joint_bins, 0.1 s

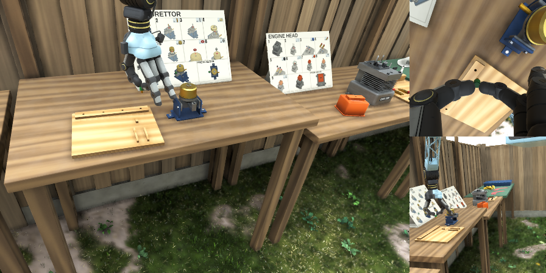R joints 7 77 -20 73 35 35 104, 795 -249 103, 1 0 -100, -82 -57 -1, 6, tips 0 -17 159, 30 106 172, 0 12 161, -30 102 173. Torso joints 903. Camera -36 -156 503, 76 -30 -58, -31 -95 9

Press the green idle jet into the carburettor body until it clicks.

133 124 130 131 123 128 114 0 128 128 128 128 128 128 128 128 128 128 128 128 128
